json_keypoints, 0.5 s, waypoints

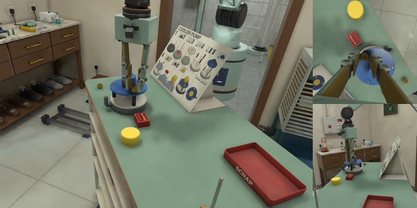R 807 -250 132, 0 0 -100, 2 -100 0, 33. Camera 1507 66 499, -82 -26 -50, -35 93 8
{"arm": {"points": [807.2, -250.7, 252.0, 806.8, -223.8, 132.1, 807.9, -276.9, 131.9]}}

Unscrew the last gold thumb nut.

{"arm": {"points": [807.6, -250.8, 251.9, 807.2, -239.8, 131.9, 807.5, -261.3, 131.9]}}
